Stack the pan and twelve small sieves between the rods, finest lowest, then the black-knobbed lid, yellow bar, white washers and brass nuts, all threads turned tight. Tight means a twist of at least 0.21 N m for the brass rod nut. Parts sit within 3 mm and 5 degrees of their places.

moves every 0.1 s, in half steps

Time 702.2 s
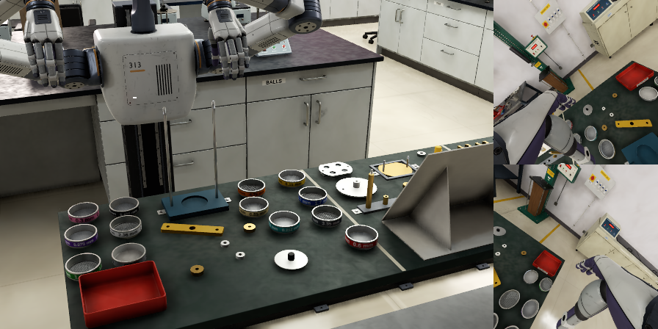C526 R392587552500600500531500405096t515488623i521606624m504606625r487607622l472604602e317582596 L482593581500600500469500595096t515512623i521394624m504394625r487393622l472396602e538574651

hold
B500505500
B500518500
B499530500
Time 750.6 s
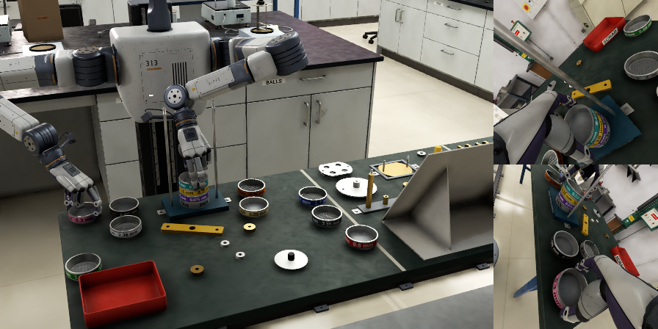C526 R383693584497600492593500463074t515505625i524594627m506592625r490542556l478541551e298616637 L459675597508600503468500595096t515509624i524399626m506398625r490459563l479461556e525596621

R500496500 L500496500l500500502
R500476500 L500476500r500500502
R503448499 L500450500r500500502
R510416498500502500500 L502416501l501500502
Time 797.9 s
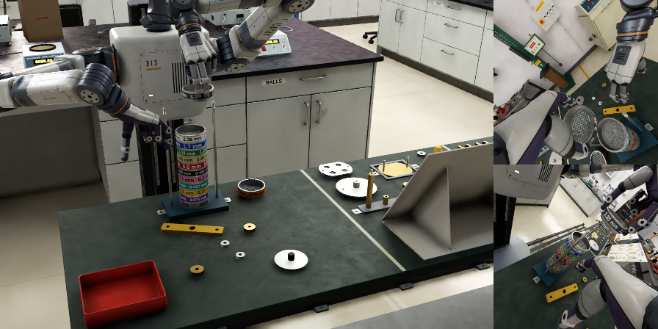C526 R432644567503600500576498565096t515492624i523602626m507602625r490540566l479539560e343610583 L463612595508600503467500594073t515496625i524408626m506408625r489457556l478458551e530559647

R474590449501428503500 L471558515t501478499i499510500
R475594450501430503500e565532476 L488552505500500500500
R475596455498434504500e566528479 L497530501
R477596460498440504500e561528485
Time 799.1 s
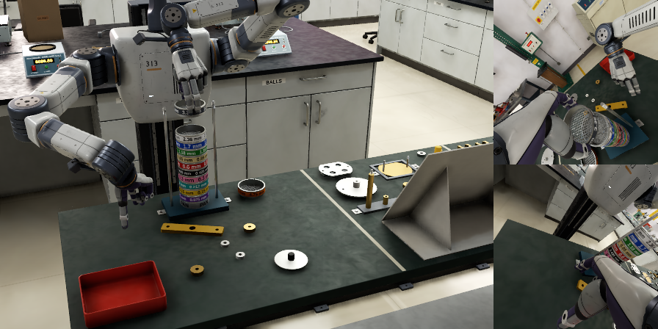C526 R424677553501600502515497599096t515492624i523602626m507602625r490540566l479539560e363623577 L459622597508600503467500594073t515496625i524408626m506408625r489457556l478458551e527561642

Rt500498499i496502499m498471494
Rt500497499i493503498m499449473
Rt500497499i493504498m500453456
Ri496504498m499473461
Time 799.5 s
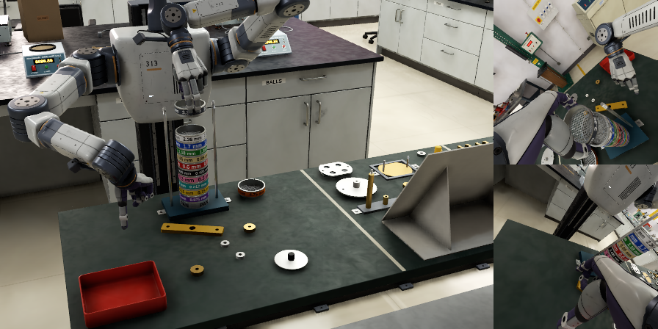C526 R424677553501600502515498599071t515489623i517601625m505548591r490540566l479539560e363623577 L459622597508600503467500594073t515496625i524408626m506408625r489457556l478458551e527561642

Ri498506498m501491476
Ri499504499m501498491
Rm501500496
Rm500500498
Lt501478499
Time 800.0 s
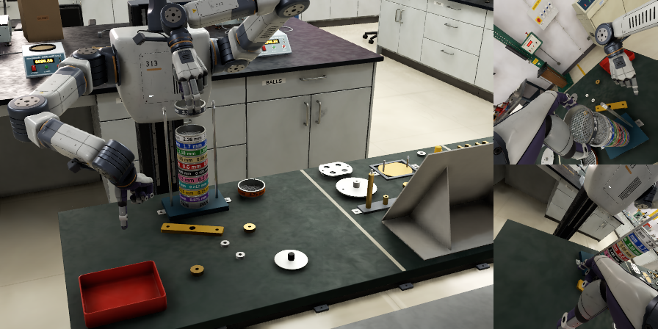C526 R424677553501600502515498599071t515488623i516606624m506544574r490540566l479539560e363623577 L459622597508600503467500594073t515496625i524408626m506407625r489457556l478458551e527561642

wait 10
Rt500502501i499498501 L500502500
Rt500515501i499483500 L499514497
Rt501516499i500485500 L499530497
Rt500512498i500489498 L499542497
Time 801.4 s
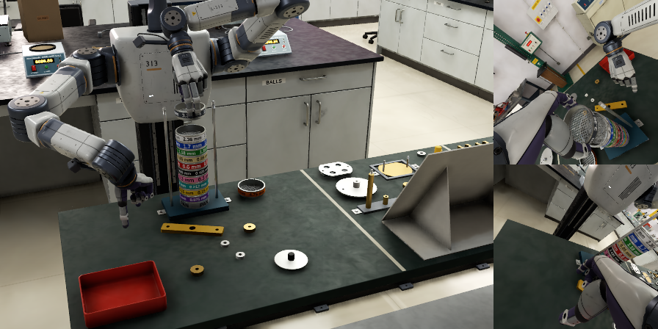C526 R424677553501600502515498599051t515501624i515591625m506544574r490540566l479539560e363623577 L459625597508600503467500595073t515496625i524408626m506407625r489457556l478458551e526562641

Rt500508492i501489486 L499546497
Rt501511486i501488484 L500536500e495506488
Rt501510486i501490487 L500526500
Rt501511490i500498495 L500514500
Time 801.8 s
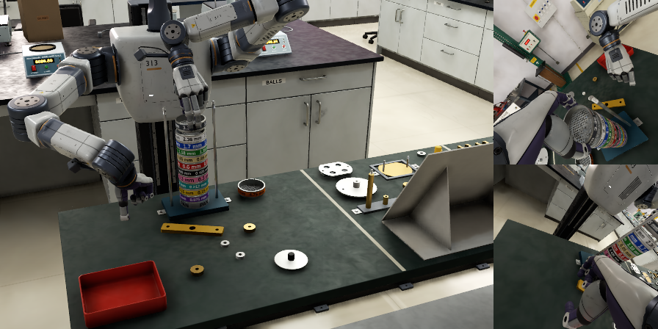C526 R424677553501600502515498599031t516514611i516577609m506544574r490540566l479539560e363623577 L459632597508600503467500594073t515496625i524408626m506407625r489457556l478458551e526564638

Rt500504496i500497499 L499512502
Rt500504498i500498499 L500512500
Rt500505498i501495498m500500498r500500499l500501499 L498512499
Rt500501499i500498499m500500499r499500500
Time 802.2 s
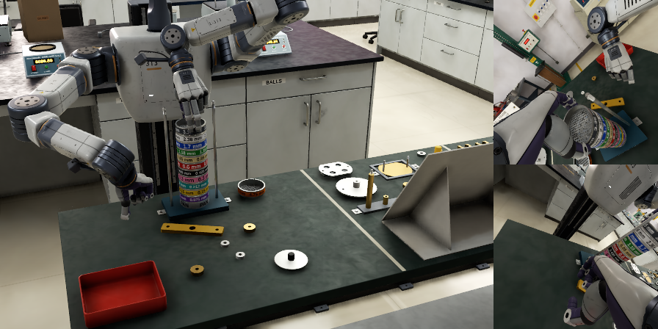C526 R424677553500600502515498599023t516521606i516574607m506544574r490540566l479539560e363623577 L459635597508600503467500594073t515496625i524408626m506407625r489457556l478458551e525565637

Rt501504499i501494499m500500498r500500498l500501498
Rt500498501i500499501m500500501r500500501l500500501
Rt500504499i500495499m500500499r500500498l500500499
Rt500498501i500503501m500500502r500500501l500499501 Lt501483499i499507500m501509499
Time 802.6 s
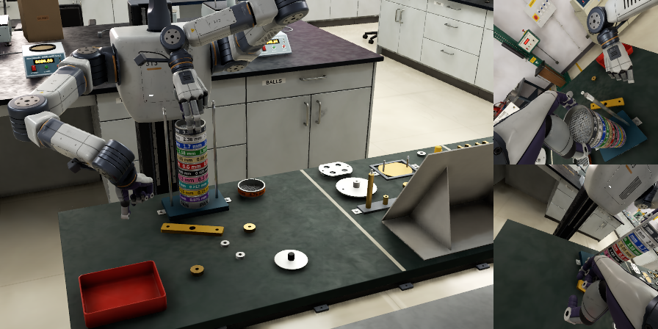C526 R424677553501600502515498599019t516523606i517570607m506544573r490540565l478539559e363623577 L459635597508600503467500594073t515496625i524408626m506407625r489457556l478458551e525565637

Rm500500501 Lt500494500i500502500m500503500
Lt500501500i500499500m500499500
Rt500499500 Lt500503500i500497500m500497500
Lt500505500i500495500m500495500
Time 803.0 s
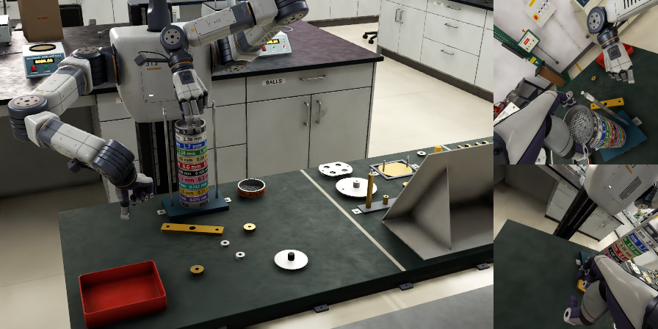C526 R424677553501600502515498599022t517521607i517573607m506544574r490540566l478539559e363623577 L459635597508600503467500594078t515498624i524406626m506406625r489457556l478458551e525565637

Lt500511500i500492500m500490500r500501502l501502502
Lt500509500i500494500m500493500r500502506l500501503
Lm500497500r500501504l501502506
hold
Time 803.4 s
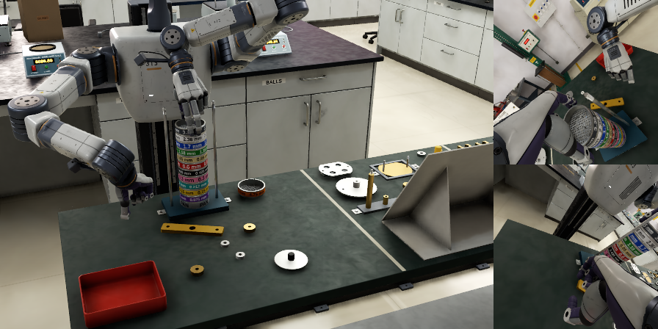C526 R424677553501600502515498599022t517521606i517573608m506544574r490540566l478539560e363623577 L459635597508600503467500594096t515509624i524398626m506397625r490459561l478460555e525565637

Lr500500502l500500503
L501496498l500500502
L500476500r500500502
L504454502r500500502
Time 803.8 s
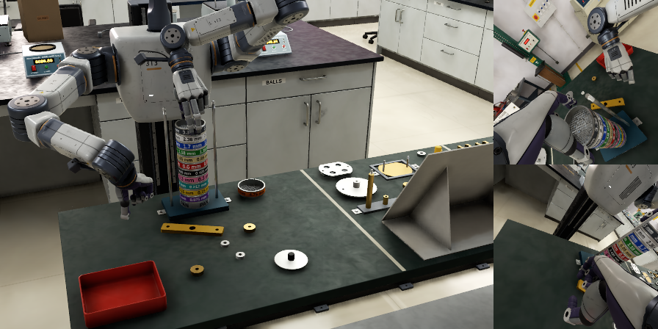C526 R424677553501600502515498599022t517521606i517573608m506544574r490540566l478539560e363623577 L459634596508600503467500594096t515509624i524398626m506398625r490459563l478461558e526565638

L515450505500506500500r500500502l501500501
L532458507500516500500r500500502
L566472515500530500500
L597488521500544500500r500501501e623548589
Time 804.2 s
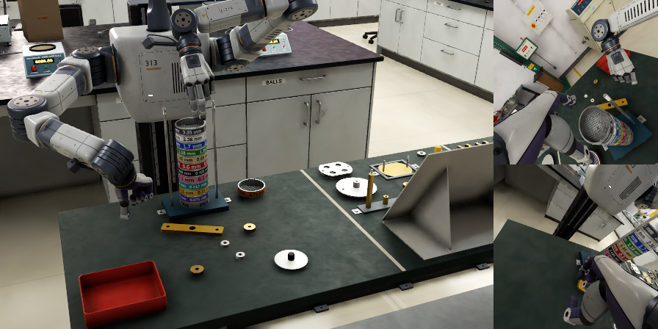C526 R424677553501600502515498599022t517521606i517573608m506544574r490540566l478539560e363623577 L466625598509600501479500598096t515509624i524398626m506398625r490459565l479461559e536565646

L613508529502556501500e638578610
L613526533502564501500r500501501e629600623
L595550533500568500500
L575574534500568500500
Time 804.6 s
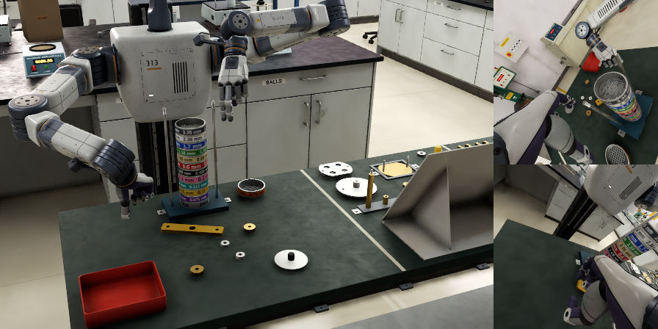C526 R425676553501600502515498599022t517521606i517573608m506544574r490540566l478539560e363623577 L488630604508600498523500597096t515509624i524398626m506398625r490460566l479461559e563585671

L554592535500568500500
L539604535500568500500
L528612534498566499500
L522618533498564499500e508554546
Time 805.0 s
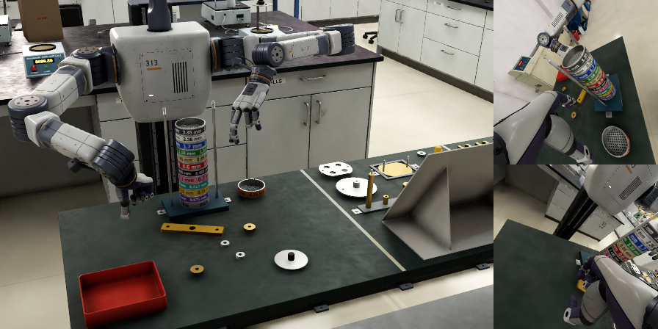C526 R424677553501600502515498599022t517521606i517573608m506544574r490540566l478539560e363623577 L497651612506600494566500575096t515509624i524398626m506398625r490460566l479461559e571604688

L517622528500558500500
L514618522500548500500
L508596515500530500500
L505570507498514499500
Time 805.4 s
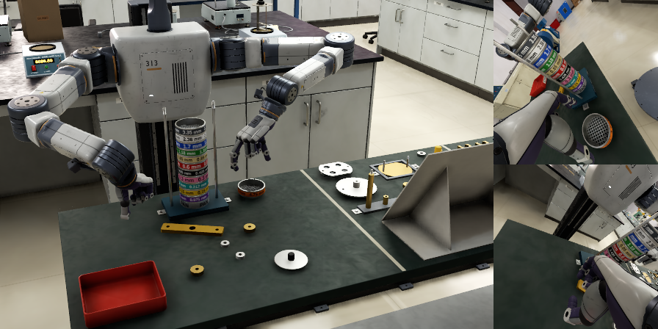C526 R424677553501600502515498599022t517521606i517573608m506544574r490540566l478539560e363623577 L500675617504600493587500549096t515509624i524398626m506398625r490460566l479461559e572612692

L502534501
hold
L500500500
hold
L500502500
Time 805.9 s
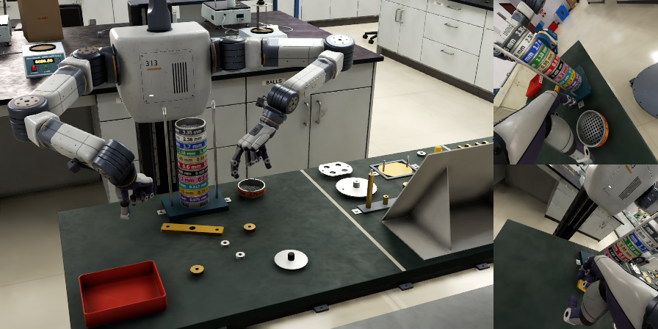C526 R424677553501600502515498599022t517521606i517573608m506544574r490540566l478539560e363623577 L500680617504600492588500547096t515509624i524398626m506398625r490460566l479461559e572614691

L500516500
L500532500
L500546500
L500554500t500493500i500503500m500506500e499508484
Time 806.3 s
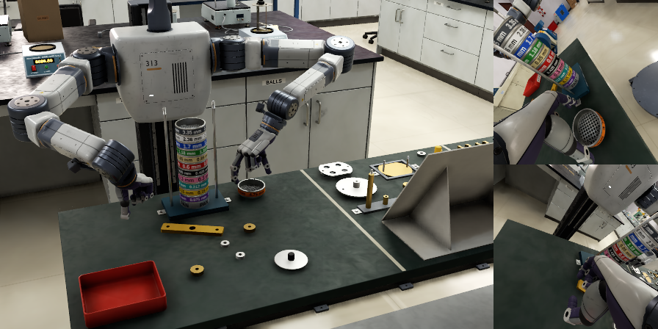C526 R424677553501600502515498599022t517521606i517573608m506544574r490540566l478539560e363623577 L500685617504600492588500547096t515509624i524398626m506398625r490460566l479461559e572616690

L500548500t500487500i500510500m500512500
L500532500i500510500m500511500
L499516502t500496500i500504499m500505500
Lt500498500i500498500m500501500
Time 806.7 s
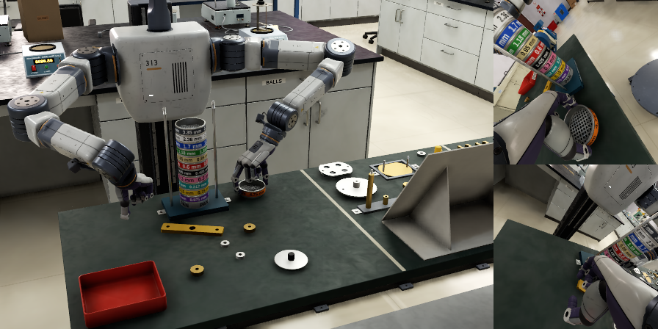C526 R424677553501600502515498599022t517521606i517573608m506544574r490540566l478539560e363623577 L500693617504600492588500547077t515499624i524407626m506407625r490460566l479461559e571617688

Lt501489501i500502501m500504500r500500499l500500499
Lt501480500i499507501m500508500r500500497l500500497
Lt501476499i499510501m500512499
Lr500500497
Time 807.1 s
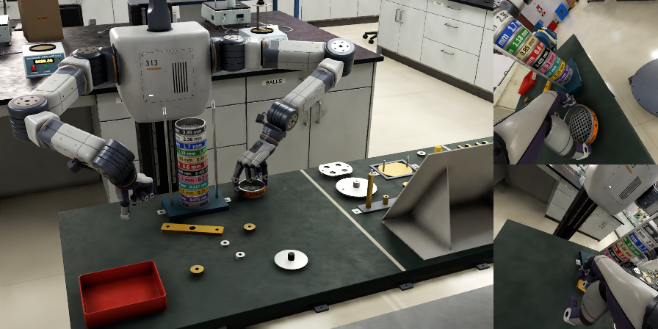C526 R424677553500600502515498599022t517521606i517573608m506544574r490540566l478539560e363623577 L500693617504600492588500547074t515496624i524407626m506407625r490460564l478461557e571617688

L501496498i499510500m500513499r500500497l501499498
L501474498l501499498
L499446497r500500497l501499498
L497408496500494500500
